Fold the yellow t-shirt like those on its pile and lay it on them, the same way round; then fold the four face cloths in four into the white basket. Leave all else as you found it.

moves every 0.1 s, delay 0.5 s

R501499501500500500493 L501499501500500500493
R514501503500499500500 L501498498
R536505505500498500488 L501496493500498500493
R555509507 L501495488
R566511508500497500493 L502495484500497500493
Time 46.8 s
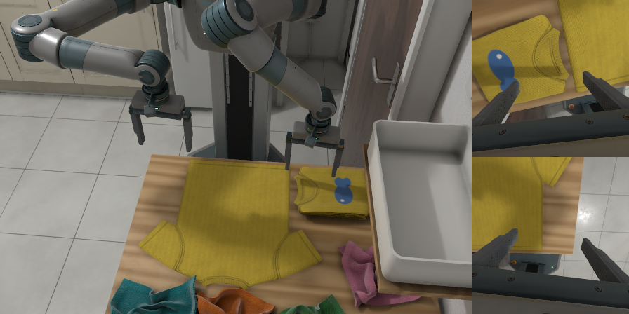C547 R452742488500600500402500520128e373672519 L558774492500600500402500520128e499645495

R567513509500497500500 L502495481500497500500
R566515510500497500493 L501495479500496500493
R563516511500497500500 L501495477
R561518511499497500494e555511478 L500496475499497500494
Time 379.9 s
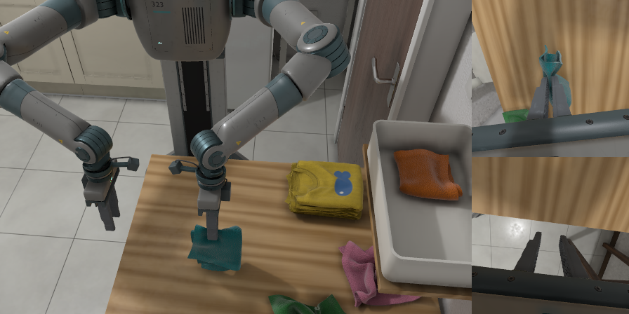C547 R420762437500599490492490401036e353667488 L488755421499598482508518598008e552657481

hold
hold
hold
hold
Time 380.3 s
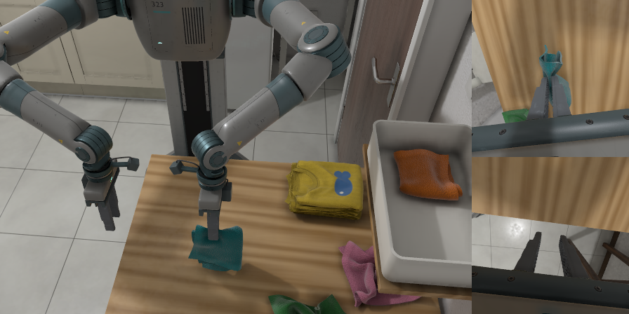C547 R420762437500599490492490401036e353667488 L488755421499598482508518598008e552657482

hold
hold
hold
hold
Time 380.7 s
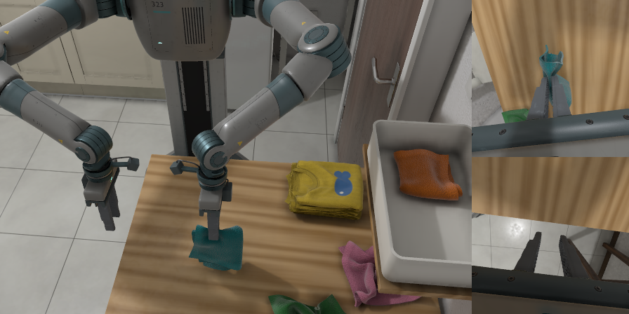C547 R420762437500599490492490401036e353667488 L488755421499598483508517598008e552657482

hold
R504500501501493501500 L499507507498500500500
R509502500501486501500 L499516513496500501500
R513503500502480501500 L499523518495500501500
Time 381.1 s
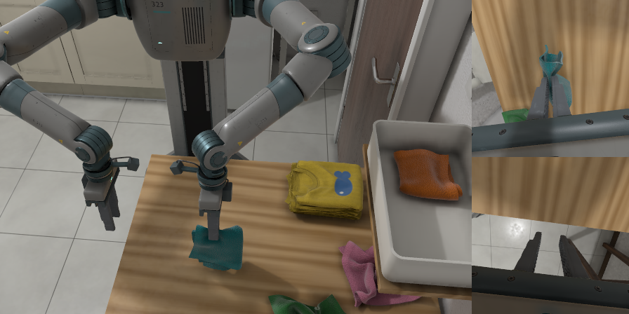C547 R420762437499599490492490401036e353667488 L488755421499598483508517598008e552657482

R515504500502478502503 L500525519495500501500
R517504500502477502500 L500524520495500501500
R517505500502477502500 L500523520494500501500e501507499
R518505500502477501500 L501523520494500500500e502509499
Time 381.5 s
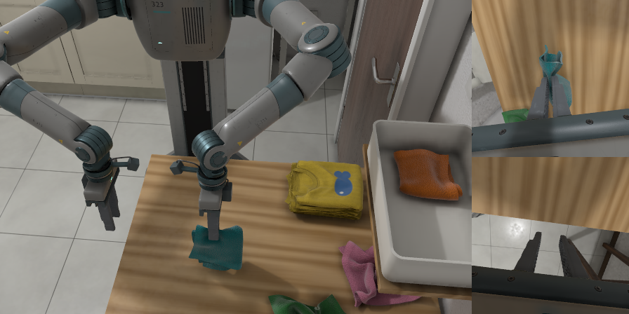C547 R420762437499599490493490401036e353667488 L488755421499598482508518598008e552657482

R520506500502477501500 L500522520493500500500e508516500
R521506500502477501500 L501521521493500501500e511526500
R524507501502476501500 L502520520492500501500e513527501
R524507501501476501500 L503519520492500501500
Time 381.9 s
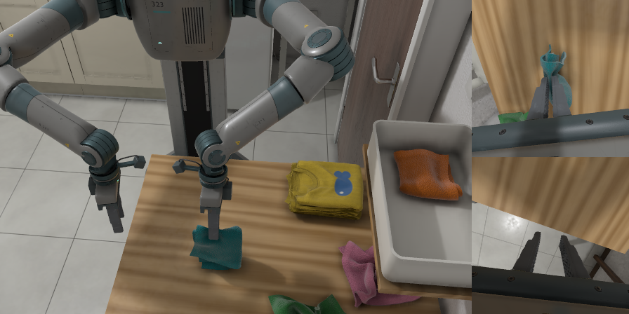C547 R425764436500600492516492402039e357669486 L488763427498597476508524597008e555659482

R525507501501476501500 L502518520492500501500
R523506500501477500500e523508492 L501518521492500501500
R523506500502477500500e525507492 L501518521492500501500
R523507501502477500500 L502518521492500501500
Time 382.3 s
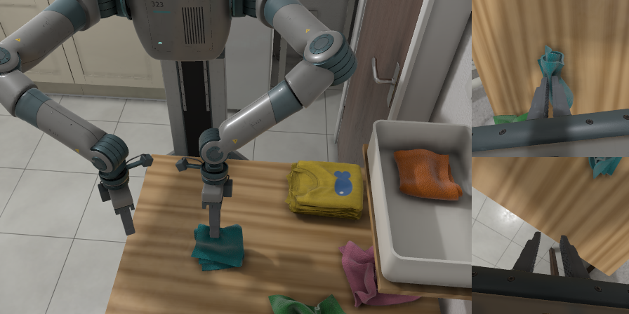C547 R431766436500600495541495409039e362671483 L488771433498595470508531595008e557663482

R523507502502476500500 L502517520492500501500
R523507501502476500500 L501515519492500501500
R523506501501476500500 L501513519492500501500
R524506501501477500500 L501511518493500500500
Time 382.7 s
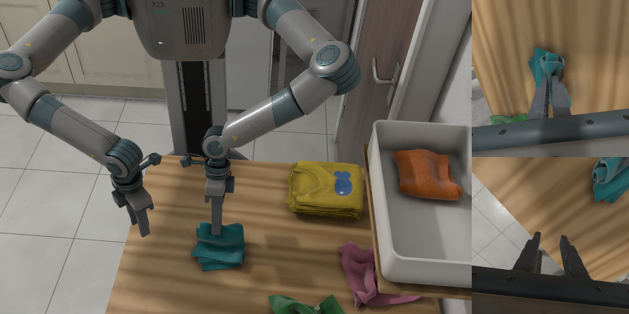C547 R439768436500600497564498423039e369674481 L489777439497592462507539592008e561670483

R524507502500477500500 L501509517494500500500
R525507502500478500500 L501507516495500500500
R525507501499478500500 L501506515495500500500
R526506501499478500500e525508497 L501504514495500501500
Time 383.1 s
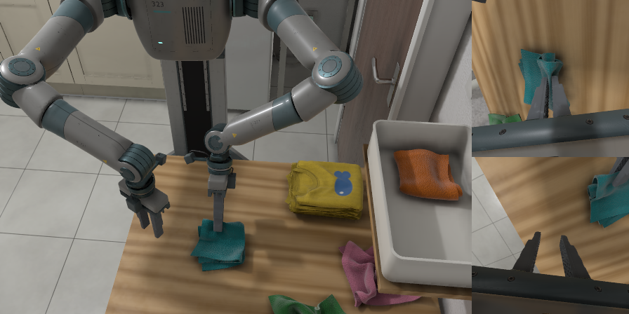C547 R446771436500600499582499443039e377676479 L489783446496589454507546588008e563678483

R525506502500478500500e525507497 L501503513496500501500e500509501
R518504502500484500500 L500501510497500500500e500506500
L500499506498500500500e497501499
L499499503e499500499
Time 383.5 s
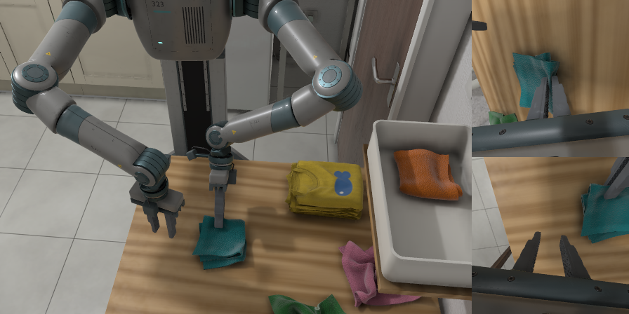C547 R454773436500600501594500466039e384679477 L489787451496585448507552585008e564684484

L499499501
hold
hold
hold
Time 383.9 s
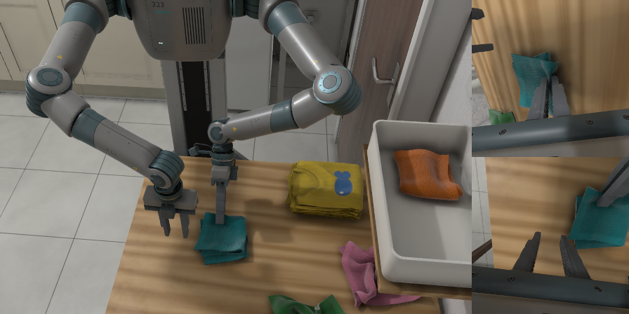C547 R462776437500600500599500489039e391681476 L490788455495583445506556583008e564688484

hold
R500499501 L499499500
hold
hold
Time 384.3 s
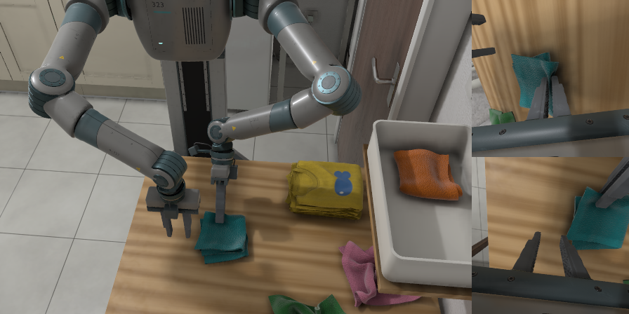C547 R463776437500600500600500492039e392681476 L490788456495583444506556583008e564688484

hold
R494497501 L499499501500500500510
R489495501 L499499501501500500514
R483493500
R479493499 L499498502502500500500
R476492499500499499500 L500497505503500500500
R472492498500498499500 L501495509504500499504
R470492498500497500500e477494503 L501491513505500499500
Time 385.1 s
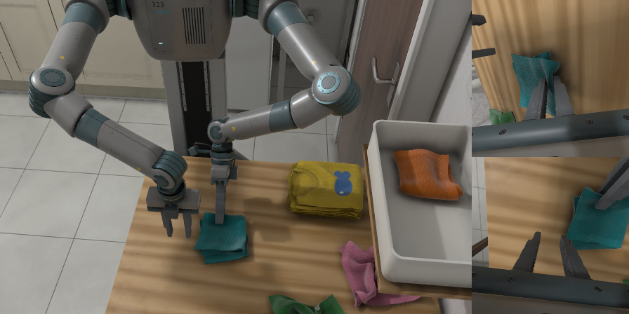C547 R463776437500600500600500492039e392681476 L490788456495583444506556583018e564688484

R467492497500497500500 L500488514506500499500
R465491497500497500500 L500482512508500499500
R463490496500496500497 L499477509509500499504
R464491497500496500497 L499474507510500499500
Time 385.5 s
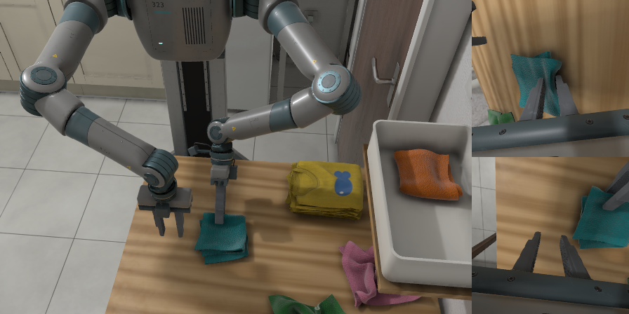C547 R457774436500600500600500492039e386680477 L490788456495584446506554584022e564687484

R466492497500495500500 L498473505510501499500
R471494497500496500500 L497479502509507497500
R475495498500497500500e486496505 L497485499508514495500e498482501
R479496498500497500500 L496490495507519494500e492473499
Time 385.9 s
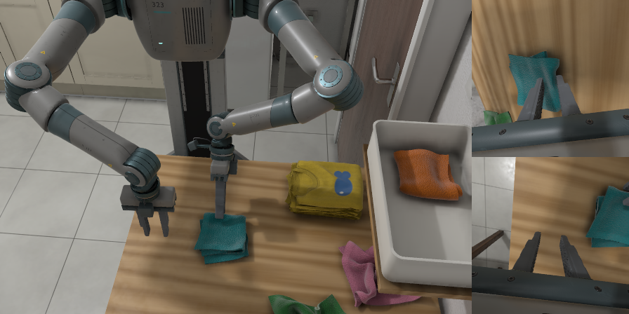C547 R447771435500600500600500495039e378678478 L490785460496587451507549587026e564682484

R481496498 L494492491506522493503e487474497
R484496499500497500500 L493493487505522493500e489480497
R484496499 L492494485505522493500e491493497
R486497499500497501500 L492495484505522493500e492496497
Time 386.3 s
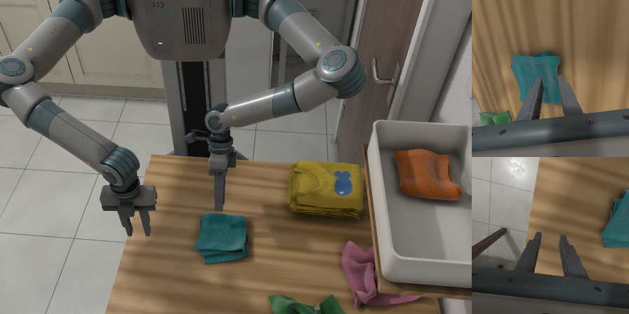C547 R436769433501600500600499500036e369677481 L489777461497592461509539592030e565672484

R488497499 L491495482505523493500e485493495
R489498499500497500500 L491496482505523494500
R489498499 L491496482505523494500
R490498500500497500500 L491497484505522493500
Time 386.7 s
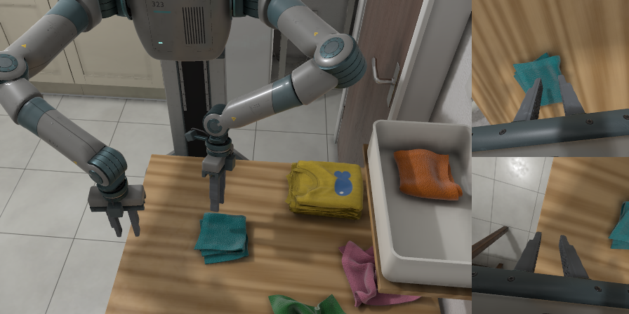C547 R429768432501600500600499503036e365675482 L488774458496595469532531590033e562665484

R492498500 L492497485505522493500
R494499500500498500500 L492499486504523494500
R495499500500498500500 L493499487504524496500
R495499500 L493501489503524497500
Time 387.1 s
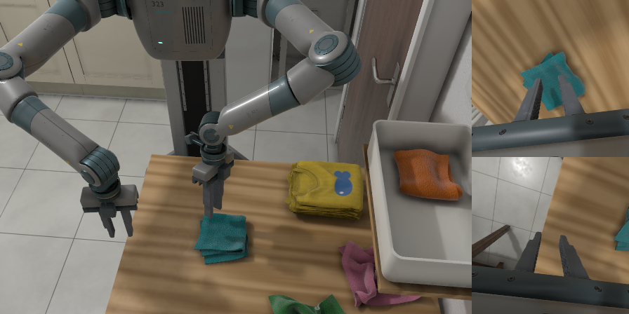C547 R425767431500600500600500506036e362674483 L485773452496597476556522580033e558662483

R496499500 L493501490503524498500e491505497
R495499500500499500500 L493503490503524498500
R496499501 L494503490504524498500
R496498501499498500500 L493504490504524498500
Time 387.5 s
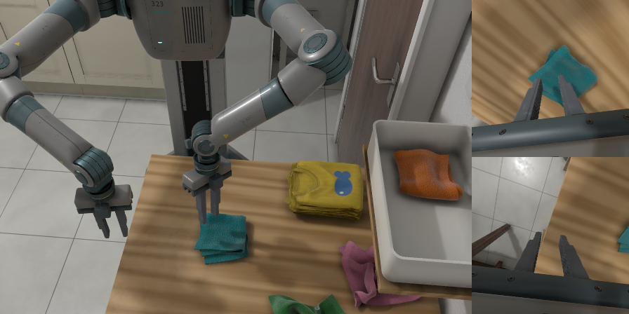C547 R422767431500600500600500509036e360674484 L483773447498598483575513565033e553661481

R496499501 L493505491504525498500
R497499500 L493507491503525498500
R497499500500499500500 L493507491503524498500
L494508492503524497500e484515495
